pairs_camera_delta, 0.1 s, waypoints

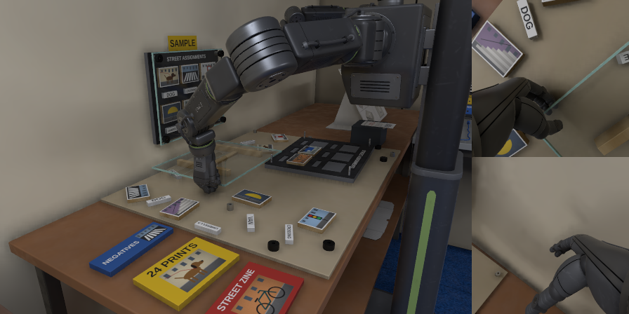R 141 -382 1419, 3 95 32, -85 -15 51, 81, tips 13 -11 103, 20 89 104, 5 90 105, -8 34 56, -18 32 51. L -58 62 931, 44 36 83, 31 -92 24, 17, tips 13 -25 104, 21 -56 105, 5 -54 105, -8 -34 51, -18 -33 47. Base. Camera 394, -2 -95 -32

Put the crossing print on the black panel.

R: position x=+0 y=+0 z=+1 thumb thumb_x=+0 thumb_y=+0 thumb_z=+0 index index_x=+0 index_y=+0 index_z=+0 middle middle_x=+0 middle_y=+0 middle_z=+0 ring ring_x=+0 ring_y=+0 ring_z=+0 little little_x=+0 little_y=+0 little_z=+0 | L: position x=-10 y=+5 z=-14 rotation rx=-0.2 ry=+0.1 rz=-0.4 grip=-1 thumb thumb_x=+1 thumb_y=+0 thumb_z=+0 index index_x=+0 index_y=+1 index_z=+0 middle middle_x=+0 middle_y=+0 middle_z=+0 ring ring_x=+0 ring_y=+0 ring_z=+3 little little_x=+0 little_y=+0 little_z=+1 | base forward=+0 left=+0 turn_left=+0.0
